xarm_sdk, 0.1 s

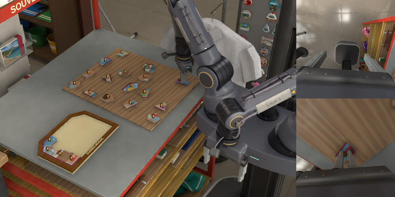R -86 -447 31, 0 0 -100, -60 -80 0, 10. L 440 66 236, 0 0 -100, 0 -100 0, 110. Base. Camera 1308 476 1281, -60 -49 -63, -62 78 -1
right.set_servo_cartesian([-85.6, -447.1, 30.5, 179.8, 0.0, -37.0])
right.set_gripper_position(81)
left.set_servo_cartesian([440.5, 65.8, 235.9, -179.9, 0.1, 0.0])
left.set_gripper_position(850)
base.move(0.0, 0.0, 0.0)

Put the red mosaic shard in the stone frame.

right.set_servo_cartesian([-85.5, -447.1, 34.5, 179.7, 0.0, -37.1])
right.set_gripper_position(4)
left.set_servo_cartesian([440.4, 65.8, 236.0, -180.0, 0.1, 0.0])
